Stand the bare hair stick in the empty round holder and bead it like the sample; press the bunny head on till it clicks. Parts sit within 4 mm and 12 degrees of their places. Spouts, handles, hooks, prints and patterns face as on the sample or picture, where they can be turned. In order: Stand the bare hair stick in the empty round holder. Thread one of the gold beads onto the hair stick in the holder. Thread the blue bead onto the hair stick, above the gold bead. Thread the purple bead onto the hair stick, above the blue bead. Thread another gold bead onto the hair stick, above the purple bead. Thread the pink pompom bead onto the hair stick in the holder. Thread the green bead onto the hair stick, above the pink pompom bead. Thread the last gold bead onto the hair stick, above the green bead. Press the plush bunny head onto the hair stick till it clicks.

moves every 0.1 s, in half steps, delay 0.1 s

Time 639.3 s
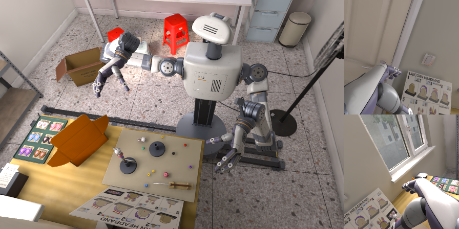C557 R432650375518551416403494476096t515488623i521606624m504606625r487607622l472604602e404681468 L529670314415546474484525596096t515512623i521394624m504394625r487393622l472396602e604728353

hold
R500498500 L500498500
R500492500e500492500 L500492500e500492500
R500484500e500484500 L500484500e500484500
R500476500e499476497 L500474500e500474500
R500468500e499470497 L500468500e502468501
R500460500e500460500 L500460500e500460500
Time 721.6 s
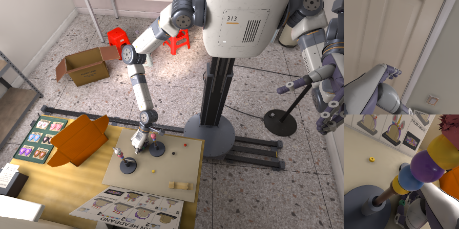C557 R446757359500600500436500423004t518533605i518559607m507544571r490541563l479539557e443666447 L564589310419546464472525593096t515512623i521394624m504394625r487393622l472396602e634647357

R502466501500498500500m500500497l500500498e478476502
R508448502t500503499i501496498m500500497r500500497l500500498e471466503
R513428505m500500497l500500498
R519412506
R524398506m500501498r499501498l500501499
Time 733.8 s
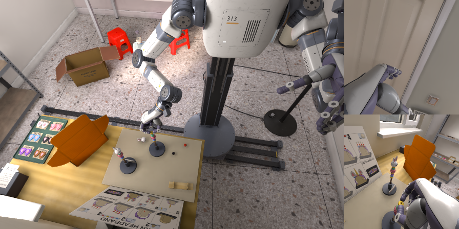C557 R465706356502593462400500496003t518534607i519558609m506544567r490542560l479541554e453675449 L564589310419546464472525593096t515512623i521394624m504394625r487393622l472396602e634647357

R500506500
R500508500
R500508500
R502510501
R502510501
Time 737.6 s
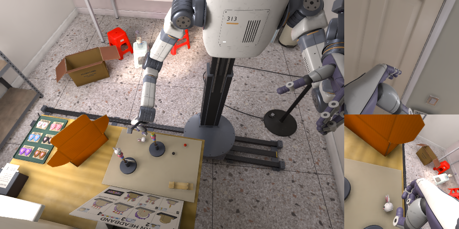C557 R444741376515597484429522567012t518528607i518566607m506544574r490540566l479539559e465684448 L564589310419546464472525593096t515512623i521394624m504394625r487393622l472396602e634647357

R477528508510532481500
R478526506510532481500
R480524503511532479500
R486520501511530476500
R488514498511528476500
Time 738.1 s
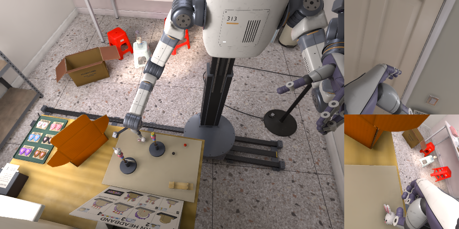C557 R440748378529595486454526585012t518528607i518566607m506544574r490540566l479539559e467685438 L564589310419546464472525593096t515512623i521394624m504394625r487393622l472396602e634647357

R492508493509528475500
R495504488510526473500
R501498485511526472500
R505494478511522472500e478478445
R512490474511518472500e465468451
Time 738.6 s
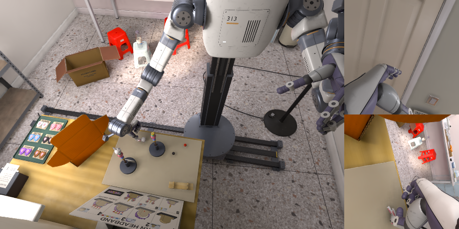C557 R440749374549586485484525595012t518528607i518566607m506544574r490540566l479539559e464682425 L564589310419546464472525593096t515512623i521394624m504394625r487393622l472396602e634647357

R513486473510516473500e458462457
R513488475508512477500e467468460
R510498481505508482500e485478465
R508502489504506488500e496488473
Re500494487
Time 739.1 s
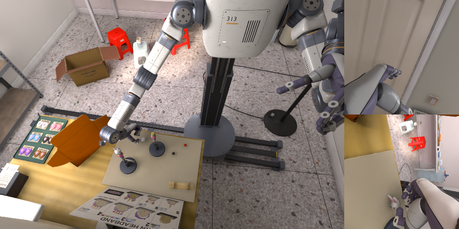C557 R443747369561578485497521598012t518528607i518566607m506544574r490540566l479539559e458675415 L564589310419546464472525593096t515512623i521394624m504394625r487393622l472396602e634647357

hold
hold
R500502500
hold
hold
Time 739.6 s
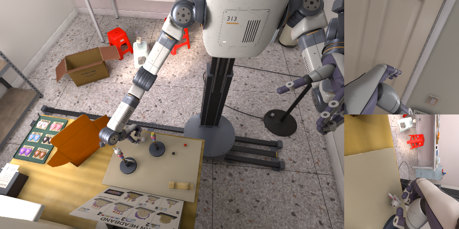C557 R443747369562577485498521598012t518528607i518566607m506544574r490540566l479539559e458675415 L564589310419546464472525593096t515512623i521394624m504394625r487393622l472396602e634647357

R502508501
R503516504
R501524507
R499528506
R499526506
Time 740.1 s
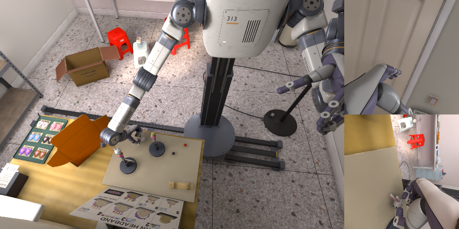C557 R444750370562577485498521598012t518528607i518566607m506544574r490540566l479539559e459675413 L564589310419546464472525593096t515512623i521394624m504394625r487393622l472396602e634647357

R500522504
R499516502
R500510500
R500504500
hold
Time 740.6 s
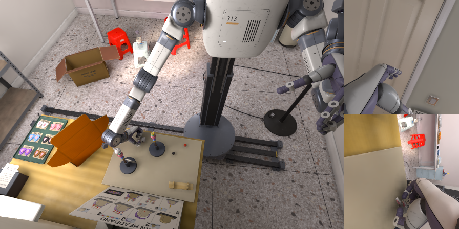C557 R444754370562577485498521598012t518528607i518566607m506544574r490540566l479539559e459675411 L564589310419546464472525593096t515512623i521394624m504394625r487393622l472396602e634647357

hold
hold
Rt500505500i500495500
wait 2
Rt500502500i501495500
Ri501495500
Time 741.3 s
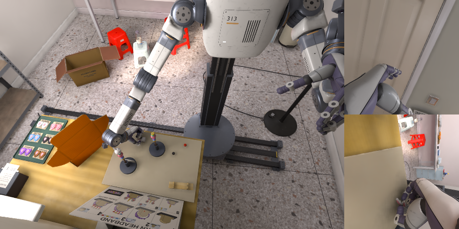C557 R444755371562577485498521598005t518533607i518561608m506544574r490540566l479539559e459675412 L564589310419546464472525593096t515512623i521394624m504394625r487393622l472396602e634647357

Rt500502500i501495500
Rt500503500i500495500
Rt500503500i500495500
Rt500503500i500495500
Rt500503500
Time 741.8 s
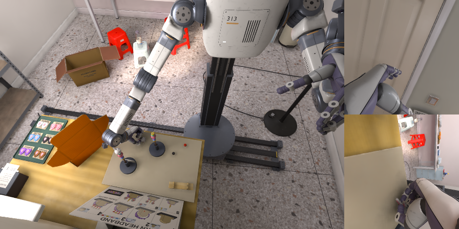C557 R444755371562577485498521598000t518536607i519554608m506543574r490540566l479539559e459675412 L564589310419546464472525593096t515512623i521394624m504394625r487393622l472396602e634647357

Rt500501500i500500499
Rt500501498i500498498
Rt500502497i501496497m500500497r500500497l501501498
hold
R500498500t501503498i501496498m500500497r500500497l501500497
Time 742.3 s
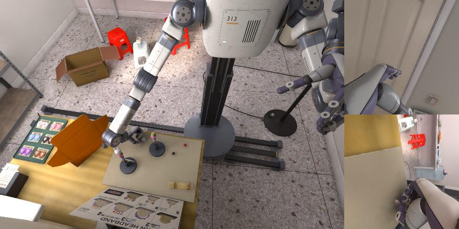C557 R444755371562577485498521598000t517537606i519552607m506544572r490540564l479539558e459675412 L564589310419546464472525593096t515512623i521394624m504394625r487393622l472396602e634647357

R500494500m500500497r500500497l500500498
R500486500m500500497l500500498
R500480500t500504499m500500497r500500497l500500498
R498482504498498504500i500496498m500500497r500501497l501501498
R494490506495494509500m500500497l501501498
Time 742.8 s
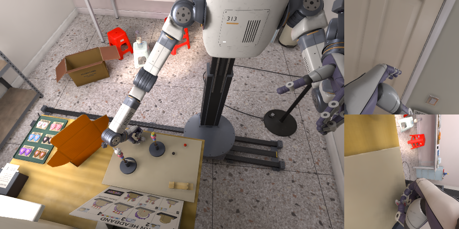C557 R444752371562577485498521598000t518537606i520552607m506544568r490540560l479539555e459676415 L564589310419546464472525593096t515512623i521394624m504394625r487393622l472396602e634647357

R490498510494488515500m500500497r500501497l500501498
R488504514491484520500
R489504517488478526500t501504498m500501498r500501498l500501498
R490502515487474527500
R494498511487472527500
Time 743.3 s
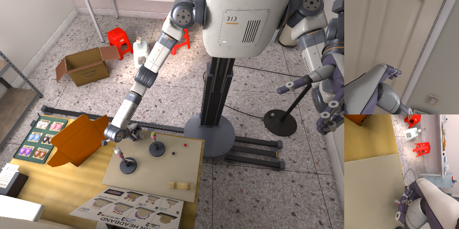C557 R441752374550585487481526595000t518537606i519552608m506544564r490541557l478541552e459679426 L564589310419546464472525593096t515512623i521394624m504394625r487393622l472396602e634647357

R496494507486470526500m500501499r500501499
R500490504487468525500
R501486503488468523500
R504482502488466523500
R507480499487466520500
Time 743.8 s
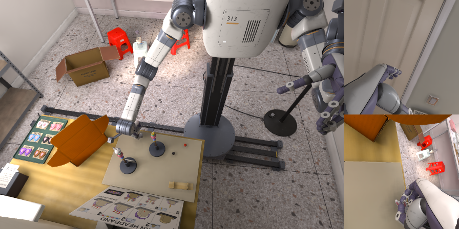C557 R439750375534593488452528583000t518537606i519552608m506546563r490542556l479541551e457679438 L564589310419546464472525593096t515512623i521394624m504394625r487393622l472396602e634647357

R510476499486466517500
R511474497486466517500
R512472495486464517500
R513470493486464517500e476478535
R514468492485464515500
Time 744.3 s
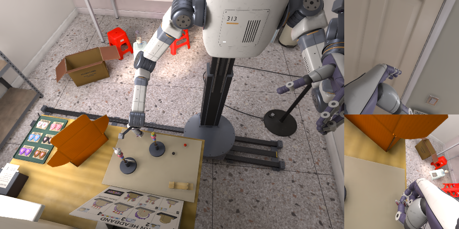C557 R441744374523596485425527561000t518537606i519552608m506546563r490542556l479541551e454676448 L564589310419546464472525593096t515512623i521394624m504394625r487393622l472396602e634647357

R515468492484464512500
R516466491484464512500
R515464490484464512500
R517464489483462511500
R517464489484462509500
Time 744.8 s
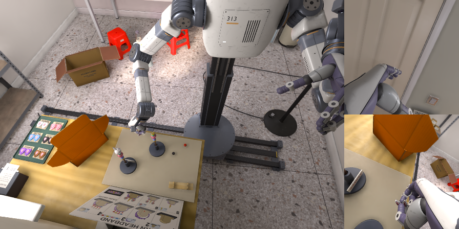C557 R445735372517596479408523531000t518537606i519552608m506546563r490542556l479541551e448669456 L564589310419546464472525593096t515512623i521394624m504394625r487393622l472396602e634647357

R519464490484462509500
R517464489482464508500e472460526
R517462489481462506500
R518462487481462506500
R518462487482462504500
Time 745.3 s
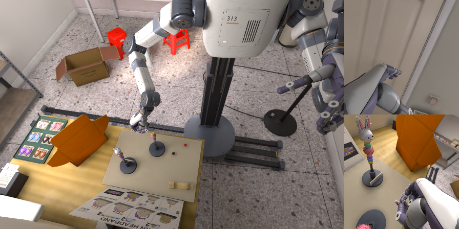C557 R450726368519594471402519496000t518537606i519552608m506546563r490542556l479541551e442660463 L564589310419546464472525593096t515512623i521394624m504394625r487393622l472396602e634647357

R518462487482462504500
R518460487481464501500
R519462485479464500500e474448518
R519462485480462498500
R518462484480462498500
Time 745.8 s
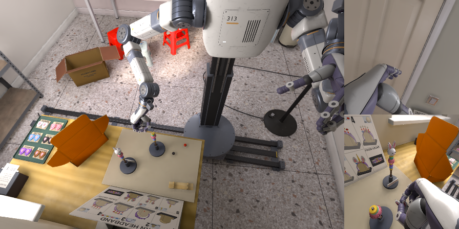C557 R455716365527589463408513463000t518537606i519552608m506546563r490542556l479541551e436648468 L564589310419546464472525593096t515512623i521394624m504394625r487393622l472396602e634647357

R519462485481462497500
R519464485481462497500
R519464485481464494500
R518464484481464492500
R518466484482462490500
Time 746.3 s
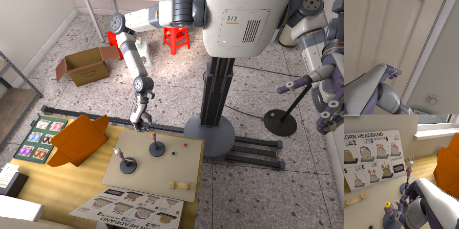C557 R460707361542582461425507434000t518537606i519552608m506546563r490542556l479541551e431636470 L564589310419546464472525593096t515512623i521394624m504394625r487393622l472396602e634647357

R518466484483462489500
R515470485484464487500
R516472484484464487500
R515476485485464485500
R516482488488468484500
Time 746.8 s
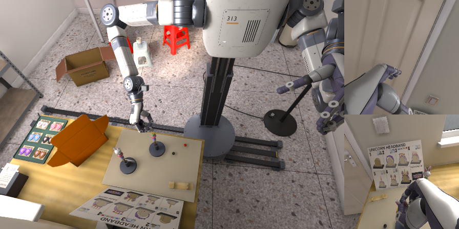C557 R465699357561572467450502413000t518537606i519552608m506546563r490542556l479541551e425623462 L564589310419546464472525593096t515512623i521394624m504394625r487393622l472396602e634647357

R512490491490474485500
R507498492492480489500
R502504496495486493500
R500510500e499504490
R502512501e502514501
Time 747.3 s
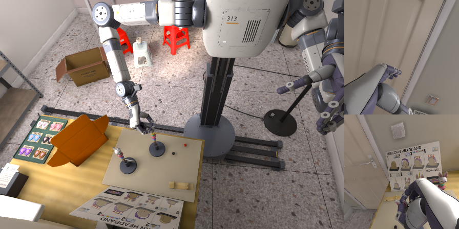C557 R467697356573563475467500405000t518537606i519552608m506546563r490542556l479541551e423619454 L564589310419546464472525593096t515512623i521394624m504394625r487393622l472396602e634647357

R500510500e503514504
hold
hold
R500502500
hold
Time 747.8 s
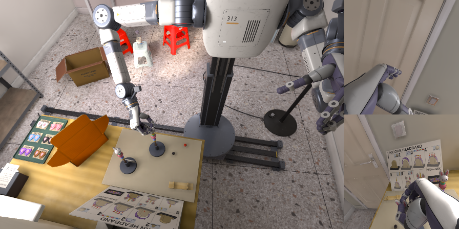C557 R467699356573563475467500405000t518537606i519552608m506546563r490542556l479541551e423621454 L564589310419546464472525593096t515512623i521394624m504394625r487393622l472396602e634647357

hold
hold
R500502500496496498500
R500504500492494498500
R500506500
R500508500496498498500
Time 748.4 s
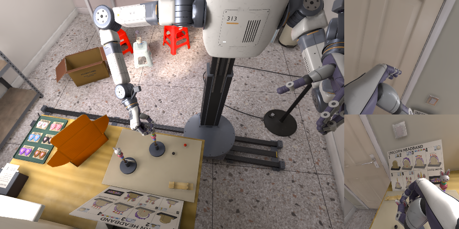C557 R467700356575561474470497405000t518537606i519552608m506546563r490542556l479541551e423623455 L564589310419546464472525593096t515512623i521394624m504394625r487393622l472396602e634647357

R500506500t501504499i501495497r499501500
R500506500
R500506500
R500506500
hold
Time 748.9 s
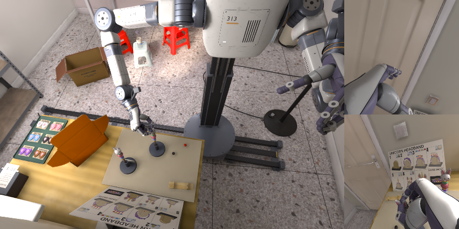C557 R467701356575561475470497405000t518537606i519552608m506546563r490543556l478541551e423624454 L564589310419546464472525593096t515512623i521394624m504394625r487393622l472396602e634647357

R500502500
hold
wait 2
R500502500
R501504498
R501506498
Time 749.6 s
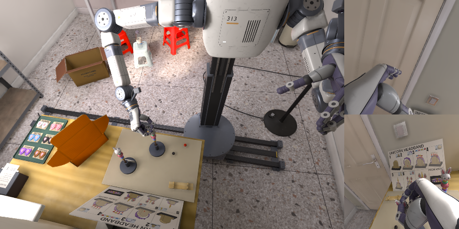C557 R468702356575561475470497405000t518537606i519552608m506546563r490543556l478541551e423625454 L564589310419546464472525593096t515512623i521394624m504394625r487393622l472396602e634647357

R500506500
R499508502
R499510502
R499512502
R497514501
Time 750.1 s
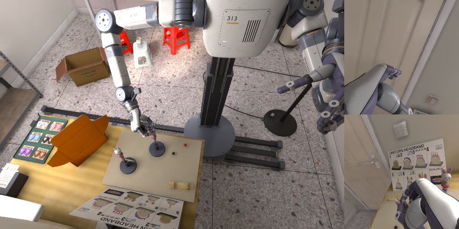C557 R468702356575561474470497405000t519537606i519552608m506546563r490543556l478541551e424626454 L564589310419546464472525593096t515512623i521394624m504394625r487393622l472396602e634647357

hold
R496514503502500501500
hold
hold
R497514505
